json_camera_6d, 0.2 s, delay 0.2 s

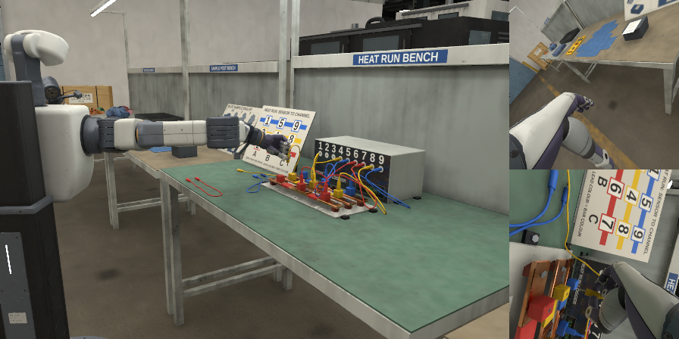R 139 -41 1537, 80 58 -16, 35 -23 91, 1, tips 18 35 106, 18 58 108, 6 44 67, -10 42 60, -21 40 55. L -796 -157 1716, 0 97 23, 3 23 -97, 96, tips 15 12 123, 21 -106 124, 4 -106 125, -13 -107 122, -28 -104 102. Base. Camera 1252, 0 -97 -23
{"right": {"position": [0.139, -0.041, 1.537], "rotation": [-0.485, 0.785, 0.385, 0.349, -0.230, 0.908], "gripper": 0.001, "thumb": [0.018, 0.035, 0.106], "index": [0.018, 0.058, 0.108], "middle": [0.006, 0.044, 0.067], "ring": [-0.010, 0.042, 0.060], "little": [-0.021, 0.040, 0.055]}, "left": {"position": [-0.796, -0.157, 1.716], "rotation": [0.999, -0.008, 0.033, 0.034, 0.234, -0.972], "gripper": 0.096, "thumb": [0.015, 0.012, 0.123], "index": [0.021, -0.106, 0.124], "middle": [0.004, -0.106, 0.125], "ring": [-0.013, -0.107, 0.122], "little": [-0.028, -0.104, 0.102]}, "base": [0.000, 0.000, 0.000]}

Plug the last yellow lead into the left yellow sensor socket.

{"right": {"position": [0.156, -0.023, 1.526], "rotation": [-0.443, 0.820, 0.362, 0.332, -0.225, 0.916], "gripper": 0.000, "thumb": [0.018, 0.037, 0.105], "index": [0.019, 0.055, 0.106], "middle": [0.006, 0.044, 0.067], "ring": [-0.010, 0.042, 0.060], "little": [-0.021, 0.040, 0.055]}, "left": {"position": [-0.796, -0.157, 1.716], "rotation": [0.999, -0.008, 0.034, 0.035, 0.234, -0.972], "gripper": 0.096, "thumb": [0.015, 0.012, 0.123], "index": [0.021, -0.106, 0.124], "middle": [0.004, -0.106, 0.125], "ring": [-0.013, -0.107, 0.122], "little": [-0.028, -0.104, 0.102]}, "base": [0.000, 0.000, 0.000]}
